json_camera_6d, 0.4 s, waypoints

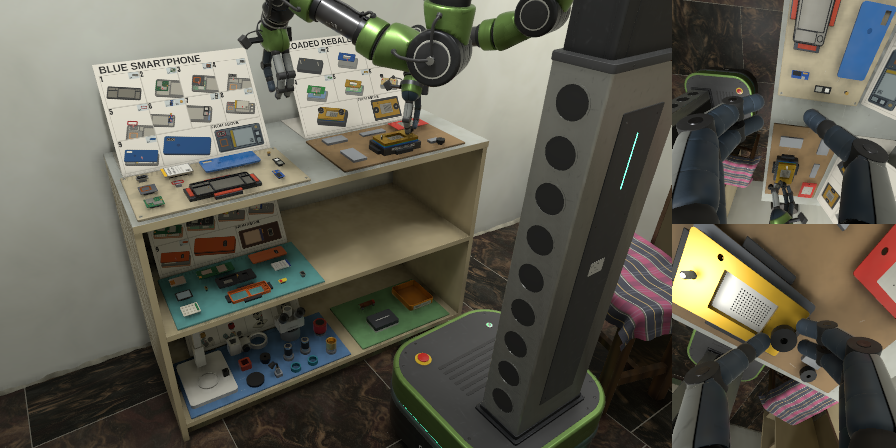R 216 -288 1526, 1 83 56, 34 -53 78, 26, tips 0 -22 144, 12 20 146, -12 21 146. L -137 -315 1205, 1 86 51, -52 -43 73, 39, tips 0 28 145, 12 -28 147, -12 -28 146. Base. Camera 1365, 0 -86 -52
{"right": {"position": [0.216, -0.288, 1.526], "rotation": [-0.941, -0.179, 0.287, 0.338, -0.533, 0.776], "gripper": 0.026, "thumb": [0.000, -0.022, 0.144], "index": [0.012, 0.020, 0.146], "middle": [-0.012, 0.021, 0.146]}, "left": {"position": [-0.137, -0.315, 1.205], "rotation": [-0.851, 0.273, -0.448, -0.525, -0.432, 0.734], "gripper": 0.039, "thumb": [0.000, 0.028, 0.145], "index": [0.012, -0.028, 0.147], "middle": [-0.012, -0.028, 0.146]}, "base": [0.000, 0.000, 0.000]}

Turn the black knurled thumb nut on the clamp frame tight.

{"right": {"position": [0.217, -0.289, 1.525], "rotation": [-0.695, 0.377, -0.613, -0.719, -0.394, 0.572], "gripper": 0.028, "thumb": [0.000, -0.023, 0.146], "index": [0.012, 0.022, 0.146], "middle": [-0.012, 0.022, 0.146]}, "left": {"position": [-0.137, -0.315, 1.205], "rotation": [-0.851, 0.274, -0.447, -0.525, -0.432, 0.733], "gripper": 0.039, "thumb": [0.000, 0.028, 0.145], "index": [0.012, -0.027, 0.147], "middle": [-0.012, -0.028, 0.146]}, "base": [0.000, 0.000, 0.000]}
